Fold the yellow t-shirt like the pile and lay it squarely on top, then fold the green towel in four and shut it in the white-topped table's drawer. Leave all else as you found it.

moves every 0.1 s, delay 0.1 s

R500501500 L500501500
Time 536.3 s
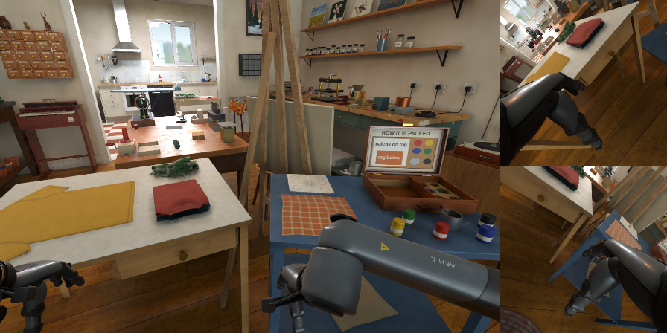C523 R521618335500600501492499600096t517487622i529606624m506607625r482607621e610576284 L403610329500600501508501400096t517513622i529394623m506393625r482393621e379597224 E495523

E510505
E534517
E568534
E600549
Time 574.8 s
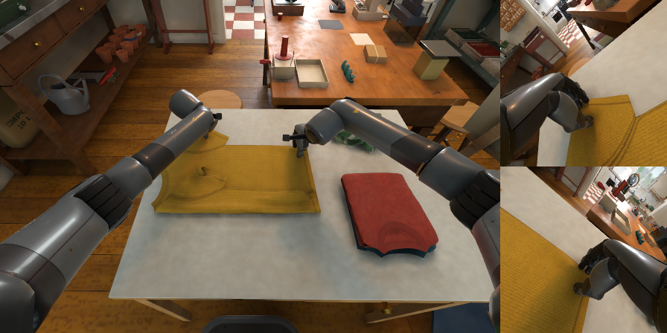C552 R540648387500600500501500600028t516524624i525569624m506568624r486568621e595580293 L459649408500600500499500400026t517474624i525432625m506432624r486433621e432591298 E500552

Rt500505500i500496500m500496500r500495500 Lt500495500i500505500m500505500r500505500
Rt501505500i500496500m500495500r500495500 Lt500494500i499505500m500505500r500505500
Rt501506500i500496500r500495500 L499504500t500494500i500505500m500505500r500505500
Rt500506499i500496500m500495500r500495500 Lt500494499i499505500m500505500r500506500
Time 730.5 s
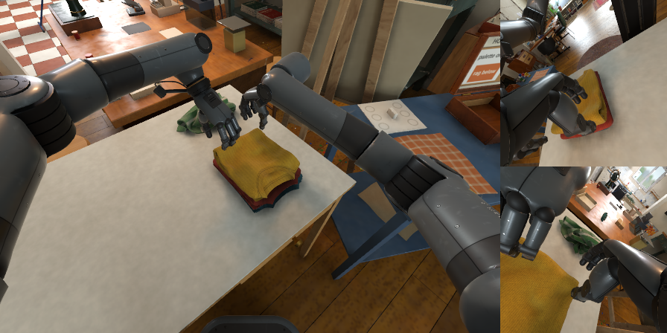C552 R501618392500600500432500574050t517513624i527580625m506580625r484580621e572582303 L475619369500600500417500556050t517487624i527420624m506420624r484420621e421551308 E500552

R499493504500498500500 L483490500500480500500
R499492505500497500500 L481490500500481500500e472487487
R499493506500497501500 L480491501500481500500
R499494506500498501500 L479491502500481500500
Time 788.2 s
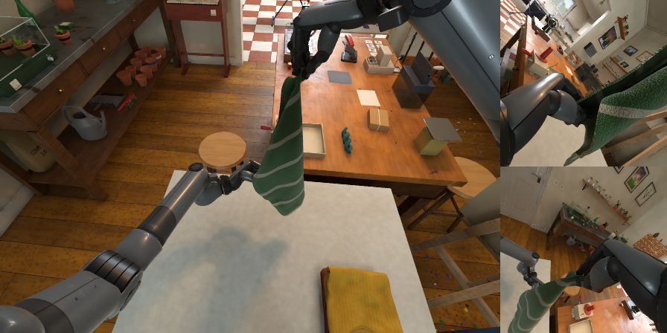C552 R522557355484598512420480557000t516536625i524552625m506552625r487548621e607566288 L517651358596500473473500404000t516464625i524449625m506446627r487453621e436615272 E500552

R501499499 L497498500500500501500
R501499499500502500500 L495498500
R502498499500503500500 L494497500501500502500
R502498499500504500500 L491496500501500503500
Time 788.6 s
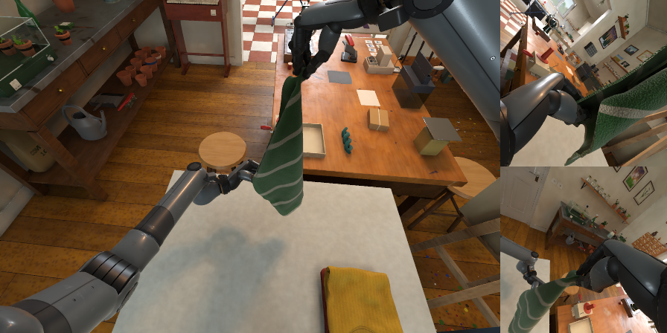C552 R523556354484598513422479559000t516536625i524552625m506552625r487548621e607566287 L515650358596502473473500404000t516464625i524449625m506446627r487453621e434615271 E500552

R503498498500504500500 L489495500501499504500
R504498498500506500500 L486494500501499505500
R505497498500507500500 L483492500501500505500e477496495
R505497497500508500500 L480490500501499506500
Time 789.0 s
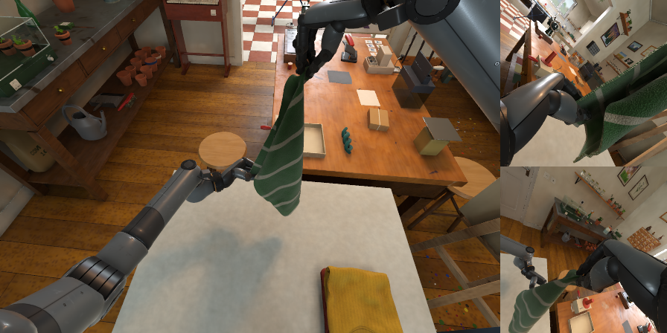C552 R524555354485598514427479566000t516536625i524552625m506552625r487548621e609565286 L509648358596509474474499404000t516464625i524449625m506446627r487453621e426614269 E500552

R506498497500509500500e506495494 L479489500501499507500
R507499497499510500500e506495494 L477488500502499508500
R507499496499510500500e505495495 L476486500502500508500
R506500496500510499500 L475486500502500509500
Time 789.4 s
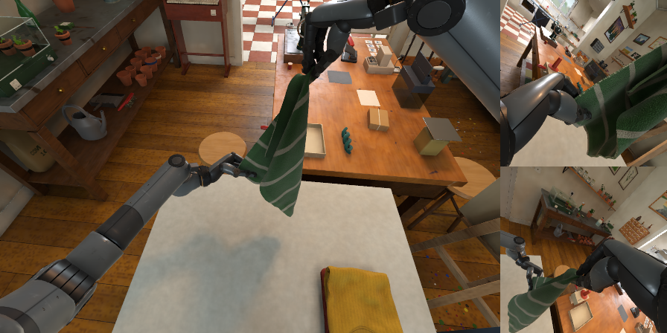C552 R527555353486598515438480575000t515536625i524552625m506552625r487548621e611564283 L499643358595521475475498403000t516464625i524449625m506446627r487453621e414611266 E500552

R506501497500510499500 L475486500502499509500
R506502497499511500500 L476486500502499508500
R506503497499511500500 L477486499501499508500
R505504497500511499500 L477485500502499509500
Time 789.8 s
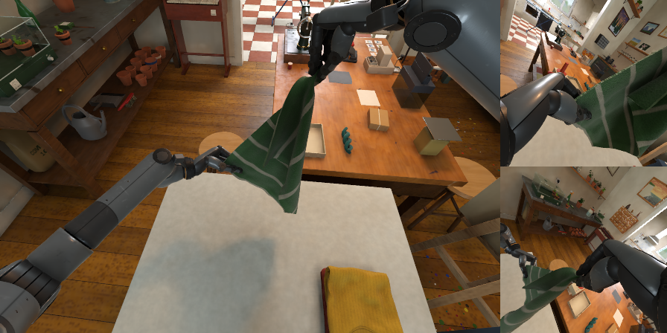C552 R530556351489598516450481585000t515536625i524551625m506552625r487548621e613563281 L488637358592533478477498403000t516464625i524449625m506446627r487453621e403605265 E500552

R505505497500510499500 L477486500502499509500
R504506497500510500500 L477486500502499508500e477478498
R504508497499511500500 L478486499501499508500e478478498
R504509497499511500500 L478486500501499509500
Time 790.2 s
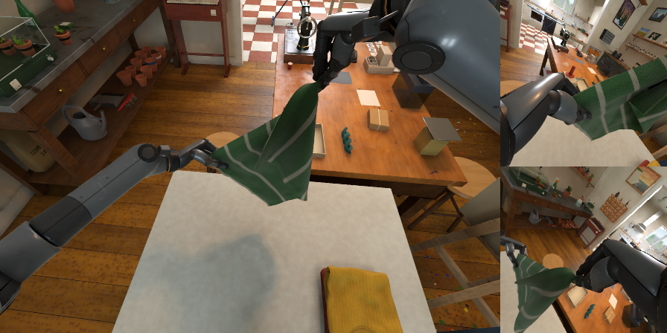C552 R532559350492598517464481591000t515536624i524551625m506552625r487548621e614562280 L478632358587546480479497402000t516464625i524449625m506446627r487453621e393596263 E500552

R503509498500511500500 L479486500502499509500
R503511498500510499500 L479486500502499509500
R503512497499510499500 L480488499502499509500
R502513497499511500500 L480488499502499509500
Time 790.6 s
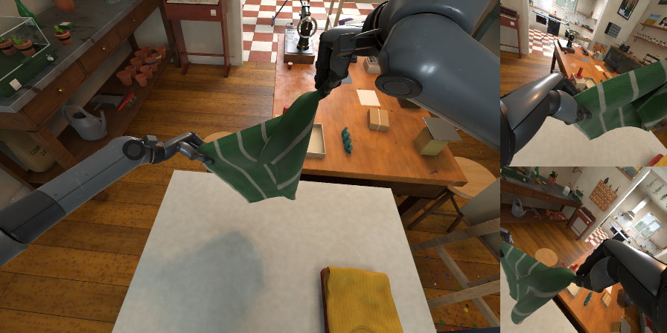C552 R534563349495598517479482596000t515536624i524551625m506553625r487548621e614563280 L469627358580558483481497402000t516464625i524449625m506446627r487453621e386587262 E500552

R501514498500511500500 L481488499501499508500
R501515498500511500500 L481488500501500508500
R501516497499510500500 L482489500502500509500
R500518498499510500500 L482490499502499509500
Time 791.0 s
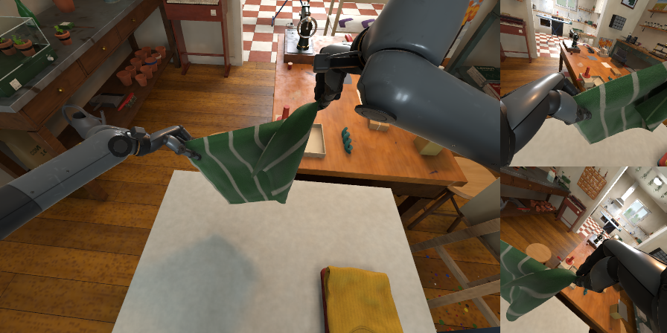C552 R534570349497599517495483598000t515536624i524551625m506553625r487548621e613565280 L461622358572568485482497402000t516464625i524449625m506446627r487453621e381580260 E500552

R500519498500511499500 L483490498502499509500
R499520498500511499500 L483490499502499509500
R498520498500511500500 L484490499501499509500
R499521498499510500500 L484490499501499509500
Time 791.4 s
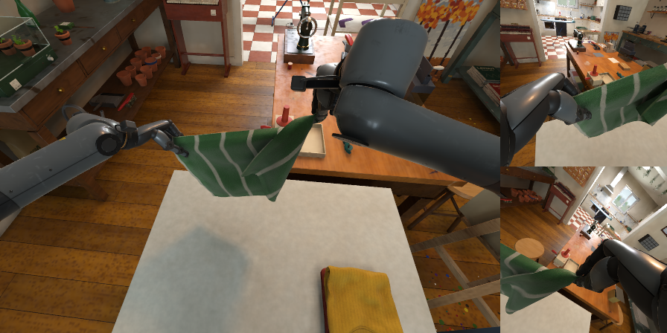C552 R534579348500599517511484598000t514536624i524551625m506553625r487548621e611568282 L453618357562577488485498401000t516464625i524449625m506446627r487453621e378573258 E500552

R498522498499510499500 L485490499502499508500
R498523498500511499500 L485491499502499509500
R496524498500511500500 L486492498502499509500
R496525498499510500500 L487492499502499509500
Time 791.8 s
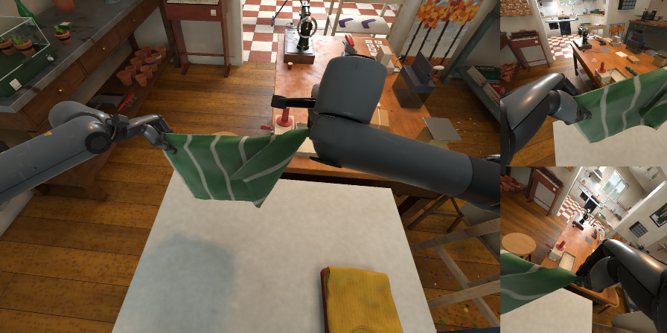C552 R533589347503599515526484595000t514536624i524551625m506553625r487548621e607573284 L446614357552585492487499401000t516464625i524448625m506446627r487453621e376567256 E500552

R496525499499510500500 L488493498501499508500
R495524499500510499500e488510507 L489492498501499508500
R495522499500510499500e490510506 L489493499501499508500
R496520499500508500500e490509504 L491494499501500507500
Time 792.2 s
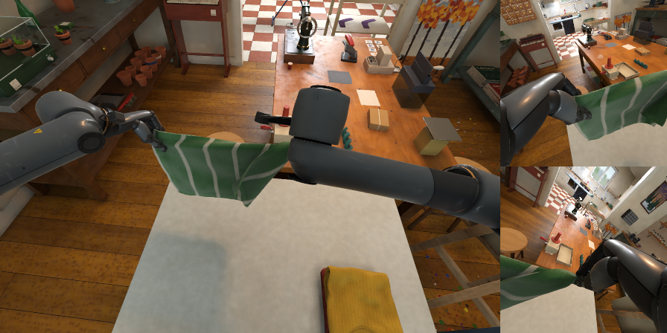C552 R531598347505599514538485591000t514536624i524551625m506553625r487548621e603577286 L441612356542590494488499401000t516464625i524448625m506446627r487453621e375564255 E500552

R496518499499507500500 L492494499501500506500
R496515499499506500500 L494495499501499505500
R497513499500505500500 L495496499501499504500
R498510499500504500500 L496497500501500503500
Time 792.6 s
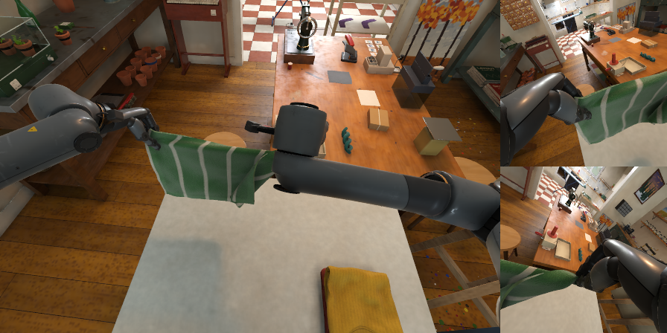C552 R529606347506599513548486587000t514536624i524550625m506553625r487548621e598582288 L438610356534594496489499401000t516464625i524448625m506446627r487453621e374560254 E500552

R499508500499503499500 L497497500501500502500
R500505500499502499500 L498498500501500502500
R500503500500502500500
L499499500
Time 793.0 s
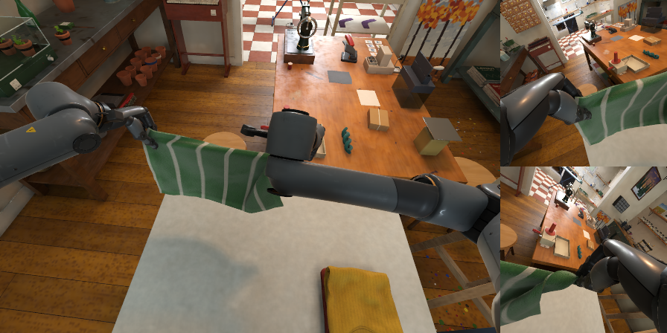C552 R528609347507599512551486585000t514536624i524550625m506553625r487548621e596584289 L437609356531595497489500401000t516464625i524448625m506446627r487453621e374560254 E500552

hold
hold
hold
hold
